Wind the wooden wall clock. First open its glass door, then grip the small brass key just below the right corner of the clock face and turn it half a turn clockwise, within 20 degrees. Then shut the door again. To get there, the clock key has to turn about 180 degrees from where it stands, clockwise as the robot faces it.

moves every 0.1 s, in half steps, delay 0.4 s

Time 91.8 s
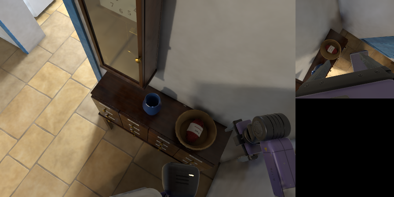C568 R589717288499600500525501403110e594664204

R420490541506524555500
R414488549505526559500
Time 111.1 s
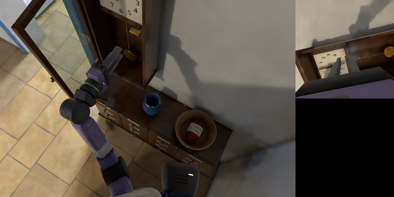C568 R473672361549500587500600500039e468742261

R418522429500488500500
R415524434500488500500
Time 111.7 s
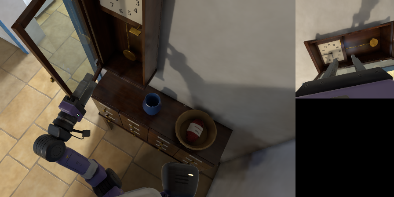C568 R448678336538500592500600500051e459751248

R404532508
R411530529
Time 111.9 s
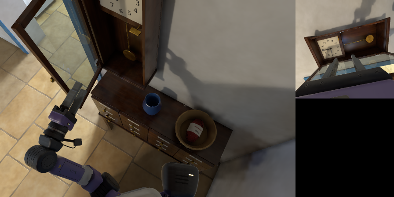C568 R438682330535500594500600500051e455753244

R428524547
R453516558
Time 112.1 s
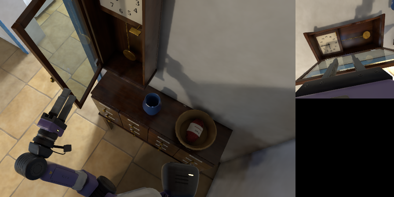C568 R427686328532500595501600500051e452752242

R479508561
R498504557
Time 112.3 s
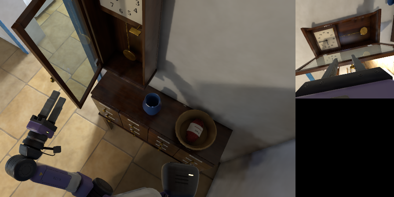C568 R416689330532500595501600500051e449749242

R511500545
R514498533
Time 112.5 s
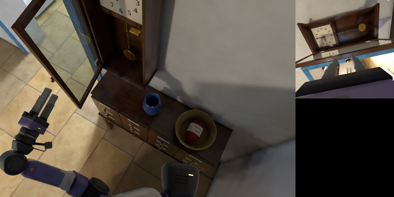C568 R409692335533499595501600500051e447745243

R512498519
R507496510
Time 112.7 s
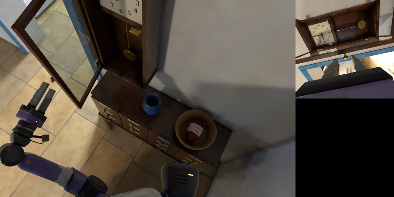C568 R408693341533499595501600500051e446743244

hold
R502498499
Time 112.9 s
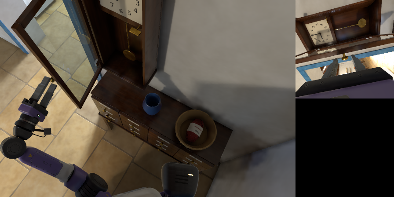C568 R409693347532500595500600500051e448741247

R501498498500498500460
R501498498500498500460
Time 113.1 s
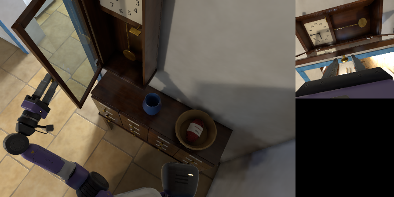C568 R410693349532500595500600500051e448741247

R501496498500500500460
R501496498500500500473
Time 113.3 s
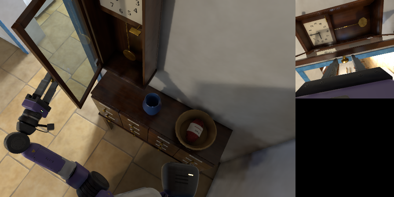C568 R410693349532500595500600500051e448741247

hold
hold
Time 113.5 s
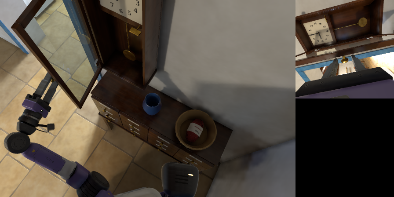C568 R410694349531500595500600500034e449742247

R508496493
R520496490
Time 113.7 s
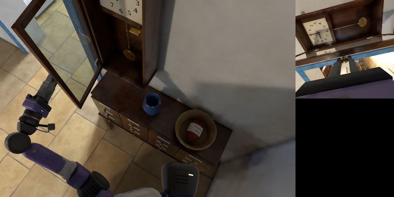C568 R410694349531500595500600500027e449741247

R537496483
R552496480
R568496477e527542492
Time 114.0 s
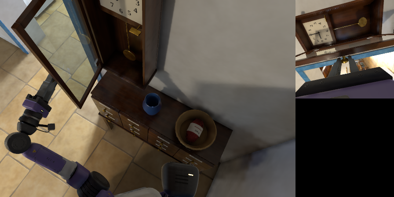C568 R410694349531500595500600500027e449742247

R582496479501500502500e533546490
R589496483
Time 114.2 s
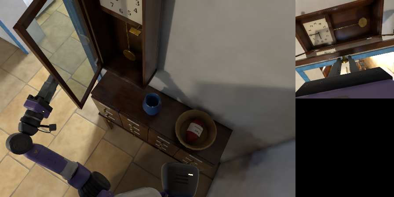C568 R413694348530500595501600500027e451745247

R591496489502500499500
R591496496502498499500
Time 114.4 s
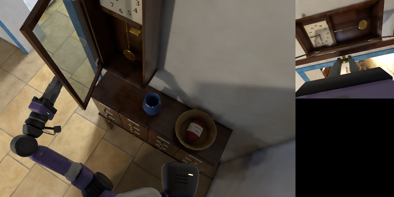C568 R419694346530500595501600500027e454750246

R590496502
R591496510500498500500
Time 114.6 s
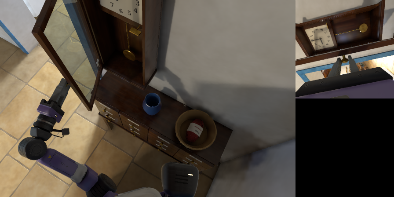C568 R428694344529501596500600499027e459755245

R588496515500498500500
R587494524500498500500
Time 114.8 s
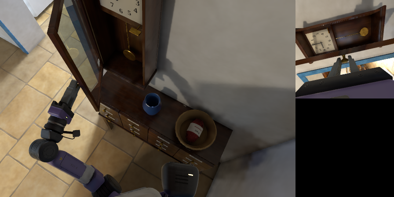C568 R438694343528500596500600500027e464759245

R586494528501498502500
R582494536502496501500
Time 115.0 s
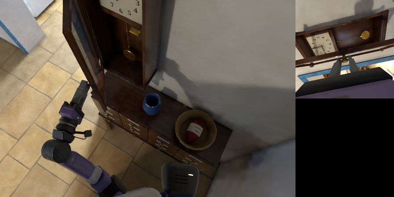C568 R447694344527500596500600500027e469762245

R579494541
R572494545502498499500
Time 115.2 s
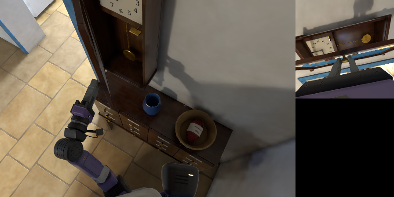C568 R457694346526500597500600499027e474764246

R566494547
R558494547502498499500
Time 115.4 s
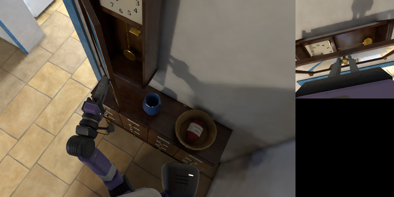C568 R466694349524501597500600499027e479765247

R549494544
R541494540
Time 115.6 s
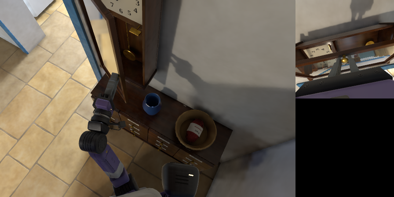C568 R475694354523500597500600500027e483765249

R531494534
R525494526
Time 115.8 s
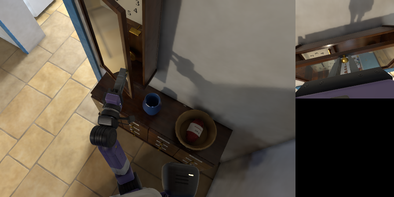C568 R482694360522500598500600500027e487764251

R518494519
R512494513500500500500
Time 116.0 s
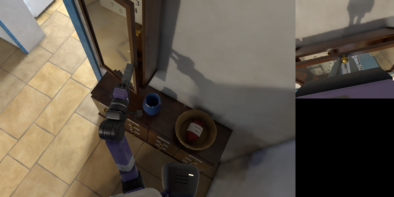C568 R486694364521500598500600500027e489764252

R506494506
hold
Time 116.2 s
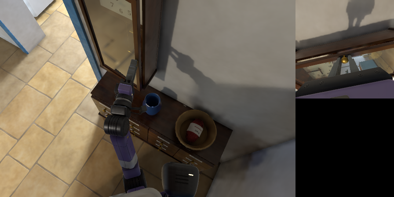C568 R491694369521500598500600500027e491762254

hold
R499496498
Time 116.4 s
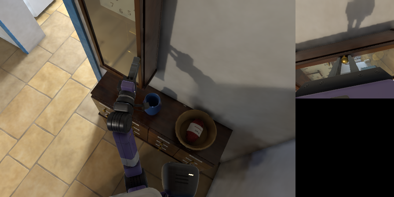C568 R493694371521500598500600500027e492761255

hold
hold
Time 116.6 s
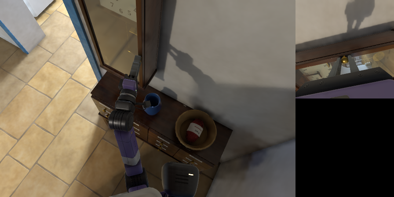C568 R493694372521500598500600500027e492761255

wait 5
R499496498500500500525
hold
hold
hold
R500500494500500500522
R500498485
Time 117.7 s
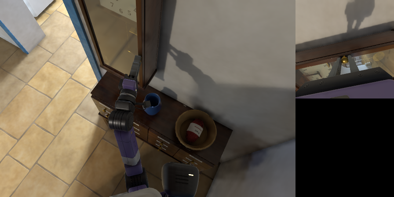C568 R493693372521500598500600500035e492761255

R496496472
R489496451
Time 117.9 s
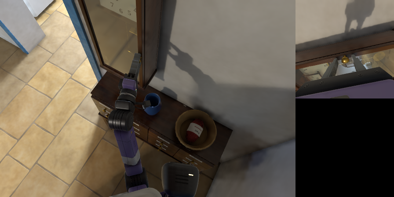C568 R493693372521500598500600500052e492761255

R486496433
R486496425
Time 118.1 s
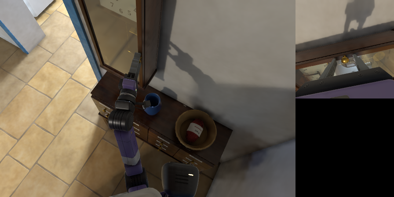C568 R493693371521500598500600500074e492761255

R486498425
R486498433
